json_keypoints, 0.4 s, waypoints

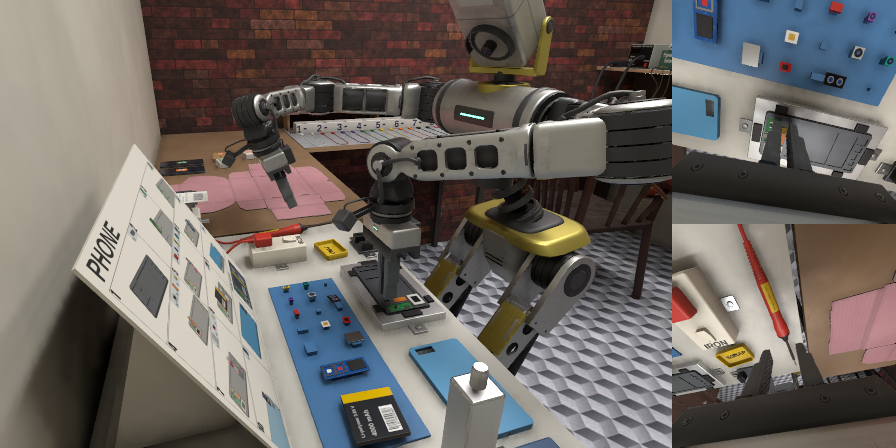R 465 -157 87, -34 4 -94, -11 -99 0, 33. L 420 202 44, 1 4 -100, -11 -99 -5, 9. Base. Camera 743 719 409, -38 -84 -39, -91 41 0
{"right": {"points": [505.9, -161.7, 199.9, 467.9, -130.8, 87.1, 462.2, -183.5, 87.1]}, "left": {"points": [418.6, 196.8, 164.3, 418.5, 187.7, 43.8, 421.6, 216.5, 45.1]}, "base": [0.0, 0.0, 0.000]}

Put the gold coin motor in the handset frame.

{"left": {"points": [418.5, 196.9, 153.2, 418.4, 188.0, 32.6, 421.4, 216.4, 33.9]}, "base": [-0.2, 0.0, 0.000]}
